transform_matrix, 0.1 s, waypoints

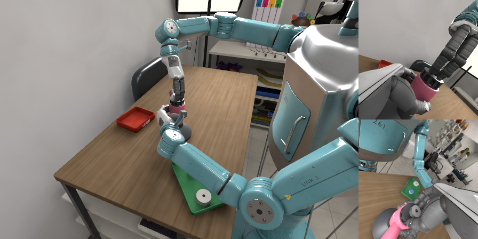R 515 -91 193, 0 -1 -100, -34 94 -1, 40, tips 16 19 125, 24 74 125, 6 74 126. L 514 -92 117, -42 -88 -22, -90 43 0, 52, tips 15 -14 124, 21 -81 125, 4 -81 125. Base. Camera 425 541 541, 10 -80 -59, -99 -13 0
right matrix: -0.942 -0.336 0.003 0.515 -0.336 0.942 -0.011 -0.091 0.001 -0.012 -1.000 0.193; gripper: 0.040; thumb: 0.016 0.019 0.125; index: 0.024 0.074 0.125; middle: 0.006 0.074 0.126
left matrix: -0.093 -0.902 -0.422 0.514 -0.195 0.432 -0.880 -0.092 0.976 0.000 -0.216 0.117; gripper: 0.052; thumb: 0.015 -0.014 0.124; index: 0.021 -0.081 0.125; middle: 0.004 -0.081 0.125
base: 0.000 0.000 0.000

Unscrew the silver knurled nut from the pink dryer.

right matrix: -0.951 0.309 0.006 0.515 0.309 0.951 -0.005 -0.091 -0.007 -0.003 -1.000 0.194; gripper: 0.042; thumb: 0.016 0.018 0.125; index: 0.024 0.075 0.125; middle: 0.006 0.075 0.126
left matrix: -0.095 -0.901 -0.423 0.514 -0.208 0.434 -0.877 -0.092 0.973 0.004 -0.229 0.117; gripper: 0.038; thumb: 0.018 -0.050 0.114; index: 0.020 -0.057 0.120; middle: 0.004 -0.066 0.121
